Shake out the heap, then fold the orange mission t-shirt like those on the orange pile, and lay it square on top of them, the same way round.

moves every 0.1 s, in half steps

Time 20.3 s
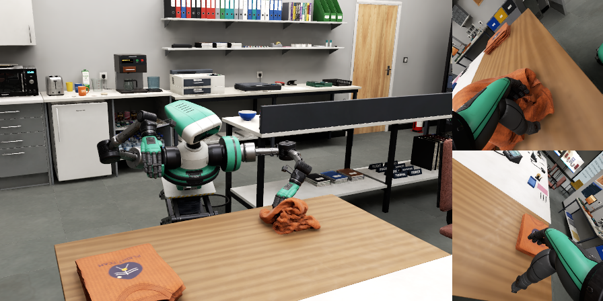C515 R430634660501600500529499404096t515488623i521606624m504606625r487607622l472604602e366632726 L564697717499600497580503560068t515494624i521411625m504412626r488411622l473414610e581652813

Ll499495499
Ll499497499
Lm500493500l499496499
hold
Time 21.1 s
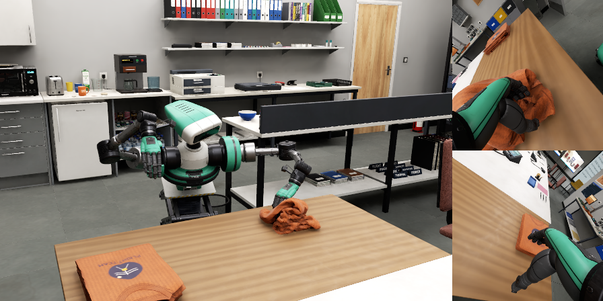C515 R430634660501600500528500404096t515488623i521606624m504606625r487607622l472604602e366632726 L564697716499600497580502560055t515488624i521419625m504417625r488416621l473417610e581652813

L505512503505500498500t500497500i500505500m500505500r500505501l499502499
Lt500496500
Lt500496500i500505500m500504501r500505501l500504500
Lt500496500i500505500m500504500r500505500l500505500
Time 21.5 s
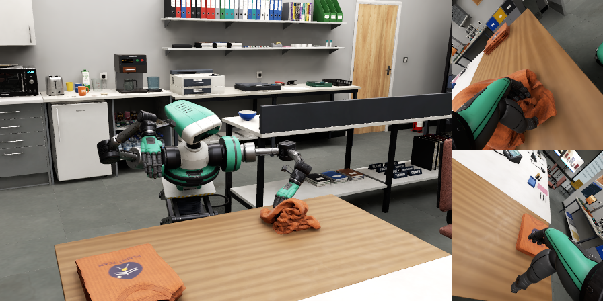C515 R430634660501600500528499404096t515488623i521606624m504606625r487607622l472604602e366632726 L564697716499600497580502560047t515484624i521424625m504420625r488418622l473419609e581652813

Lt500496500i500505500m500505500l500505500
Lt500496500i500505500r500505500l500505500
Lt500496500i500505500m500504500r500505500l500505500
Lt500496500i500505500m500504500l500505500
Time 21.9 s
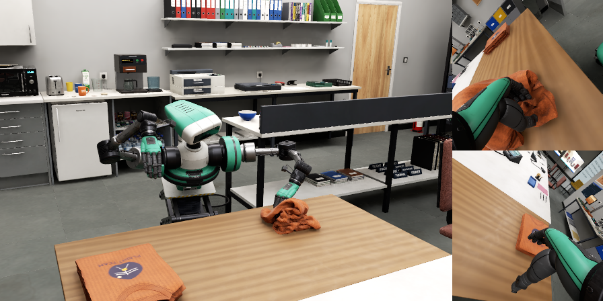C515 R430634660501600500529500404096t515488623i521606624m504606625r487607622l472604602e366632726 L564697716499600498580502560038t515480624i521431625m504423625r488421621l473426609e581652813

Lt500496500i500505500m500504501r500505500l499505500
Lt500496500i500505500m500504501l499505500
Lt500496500i500505500m500504500r500504500l500505500
Lt499495500i500505500m500505500r500505500l500505500
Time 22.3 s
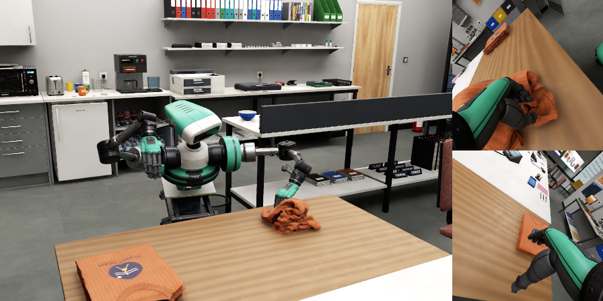C515 R430634660501600500529500404096t515488623i521606624m504606625r487607622l472604602e366632726 L564697716499600498580502560029t516475625i521437625m504426625r488424621l473432609e581652812

Lt499495500i500505500m500505500l500505500
Lt500495500i500505500r500504500l500505500
Lt500495500i500506500m500504501r500504500l500505500
Lt500495500i500506500m500504501l500505500
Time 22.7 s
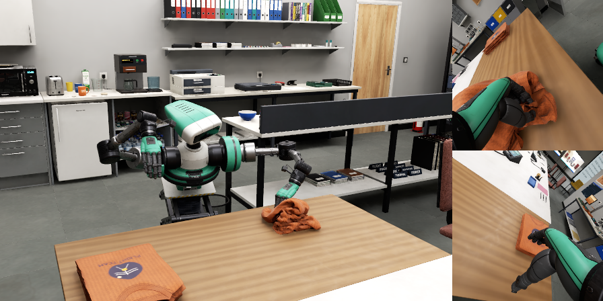C515 R430634660501600500528500404096t515488623i521606624m504606625r487607622l472604602e366632726 L564697716500600498580502560019t515470625i521443626m504430625r488427621l473439609e581652812

Lt500494499i500507499m500505500r500504501l500505500
Lt500494500i500507499m500505500r499504501l500505500
Lt500494500i500506499m501500500r499504500l500505500
Lt500494500i500506499m500499500r500505500l500505500
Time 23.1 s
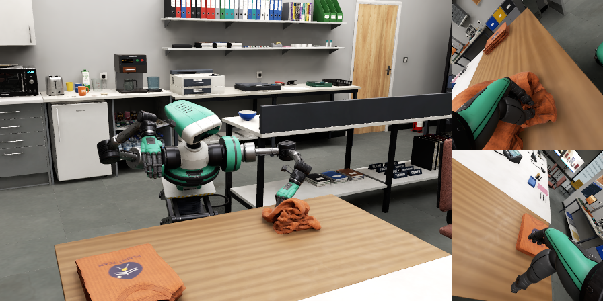C515 R430634660501600500528500404096t515488623i521606624m504606625r487607622l472604602e366632726 L564697716500600498580502560010t515466625i521448626m504433625r487431622l473445609e581652812

Lt500492499r500505500l500505500
Lt501493498m500501500r500506500l499502500
Lt502479492i498512495m500505499r500510500l500498500
Lt504467485i497519492m501508498r500514500
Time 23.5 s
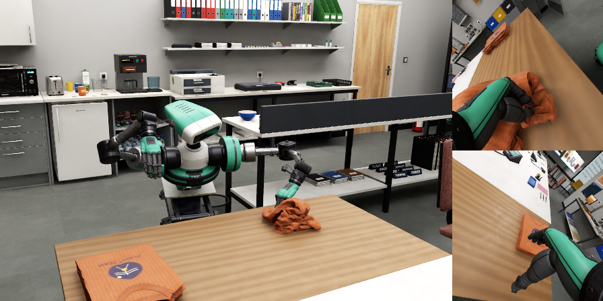C515 R430634660501600500528500404096t515488623i521606624m504606625r487607622l472604602e366632726 L564697716500600498580501560007t515463625i521448626m504434624r487436622l473448609e581652812

Lt505461480i497523489m501509498r500505498
Lr501506498
Li496524488r501505498
Lr500502500l500501500
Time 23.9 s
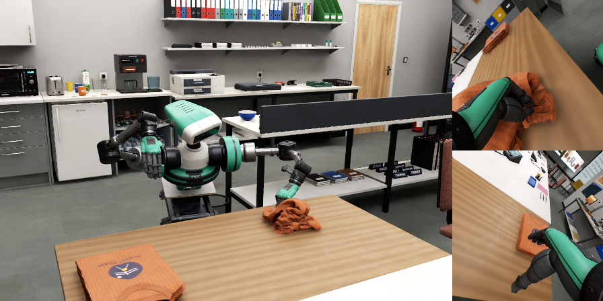C515 R430634660501600500529500404096t515488623i521606624m504606625r487607622l472604602e366632726 L564697717500600498580501560002t514461625i522447626m505440623r488444620l473446609e581652812

Lr500502500
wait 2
Lt505463480m500504499r500502499
hold
L503494499i496526488
L500468496
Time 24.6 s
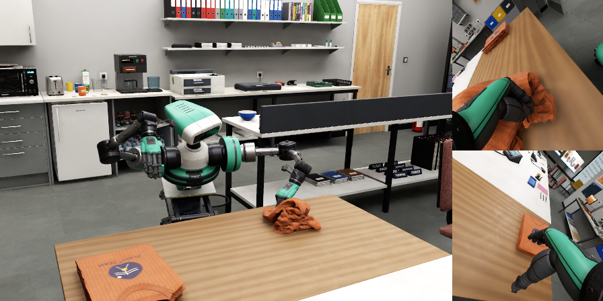C515 R430634660500600500529500404096t515488623i521606624m504606625r487607622l472604602e366632726 L564696716500600499580501560002t514461625i522447626m505441623r488445620l473447609e581651812

L498444490
L497430489t506462480l499501500
L497428489
L497428489
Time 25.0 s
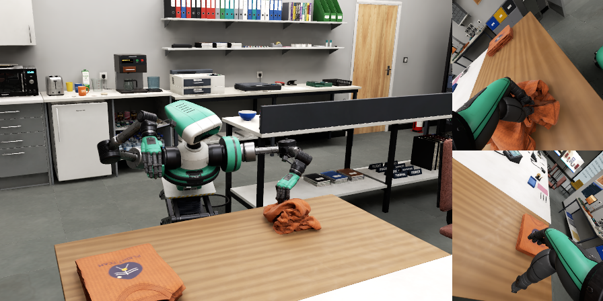C515 R431634660500600500529500404096t515488623i521606624m504606625r487607622l472604602e367632726 L564683714500600500580500560002t514461625i522447626m505441623r488446620l472448609e581648809

R500500500 L493430483499496502500
L485432477495490504500
L481432472493486505500
L480430469490484506500
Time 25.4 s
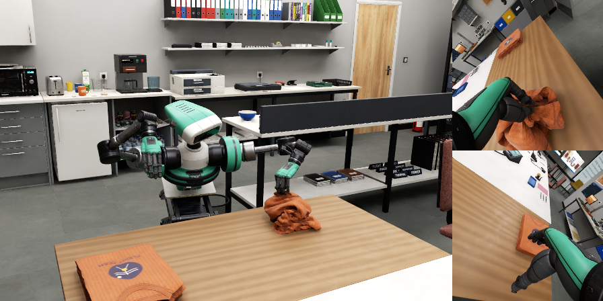C515 R431634659500600500528500404096t515488623i521606624m504606625r487607622l472604602e367632726 L561669709497600496575504566002t514461625i522447626m505441623r488446620l472448609e579643806

L480430469492484507500
L478432468492484507500
L480432469492482507500e492482480
L480432469490482506500e492484480
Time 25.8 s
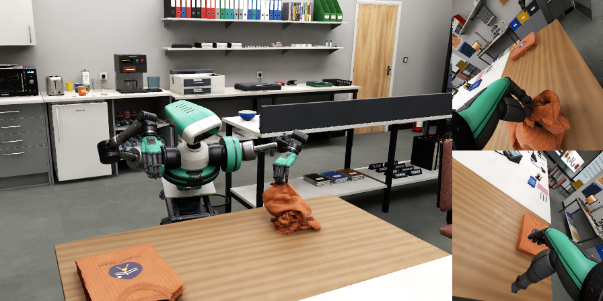C515 R431634659500600500528500404096t515488623i521606624m504606625r487607622l472604602e367632726 L556655703493599490567512574002t514461625i522447626m505441623r488446620l472448609e578639802

L480432469490484506500t506462480
L478430468490484506500
L477430470492484507500
L480430469492484507500
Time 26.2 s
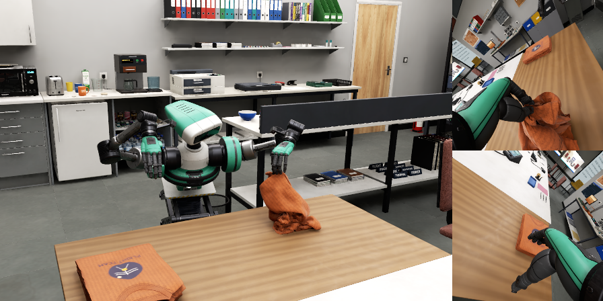C515 R431634660500600500528500404096t515488623i521606624m504606625r487607622l472604602e367632726 L552641696490598483557520580001t514460625i522447626m505441623r488446620l472448609e575634798

L480432469490484506500
L480432469490482506500
L479432471490482506500
L479430471492484507500
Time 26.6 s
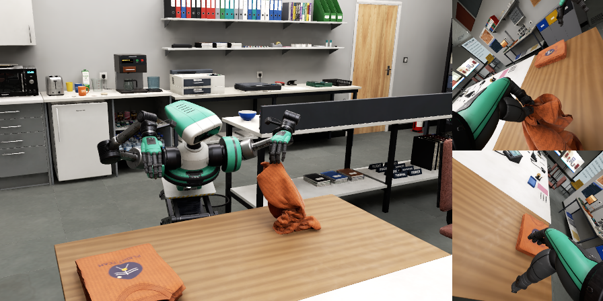C515 R431634659500600500528500404096t515488623i521606624m504606625r487607622l472604602e367632726 L548627690488596476547527584001t514460625i522447626m505441623r488446620l472448609e572628795

L480430469492484507500m500504498
L480430469490484506500
L484448478493488505500
L491474491
